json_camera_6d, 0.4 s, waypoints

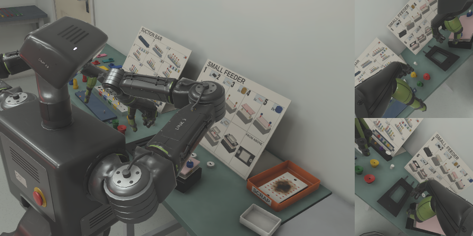R -123 25 1200, -5 87 50, 72 -31 62, 34, tips 15 22 124, 23 71 125, 6 72 125, -10 40 66, -21 39 60. L -276 -73 1291, -5 86 50, -92 15 -36, 96, tips 15 9 124, 21 -103 125, 4 -102 125, -12 -103 122, -28 -102 104. Base. Camera 1563, 5 -86 -50
{"right": {"position": [-0.123, 0.025, 1.200], "rotation": [-0.690, -0.387, 0.612, 0.722, -0.315, 0.616], "gripper": 0.034, "thumb": [0.015, 0.022, 0.124], "index": [0.023, 0.071, 0.125], "middle": [0.006, 0.072, 0.125], "ring": [-0.010, 0.040, 0.066], "little": [-0.021, 0.039, 0.060]}, "left": {"position": [-0.276, -0.073, 1.291], "rotation": [0.387, 0.481, -0.787, -0.921, 0.155, -0.359], "gripper": 0.096, "thumb": [0.015, 0.009, 0.124], "index": [0.021, -0.103, 0.125], "middle": [0.004, -0.102, 0.125], "ring": [-0.012, -0.103, 0.122], "little": [-0.028, -0.102, 0.104]}, "base": [0.000, 0.000, 0.000]}

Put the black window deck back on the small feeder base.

{"right": {"position": [-0.152, 0.072, 1.252], "rotation": [-0.580, -0.432, 0.691, 0.813, -0.254, 0.524], "gripper": 0.034, "thumb": [0.015, 0.022, 0.124], "index": [0.023, 0.071, 0.125], "middle": [0.006, 0.072, 0.126], "ring": [-0.010, 0.040, 0.066], "little": [-0.021, 0.039, 0.060]}, "left": {"position": [-0.275, -0.073, 1.291], "rotation": [0.387, 0.480, -0.787, -0.921, 0.155, -0.359], "gripper": 0.096, "thumb": [0.015, 0.009, 0.124], "index": [0.021, -0.103, 0.125], "middle": [0.004, -0.102, 0.125], "ring": [-0.012, -0.103, 0.122], "little": [-0.028, -0.103, 0.104]}, "base": [0.000, 0.000, 0.000]}
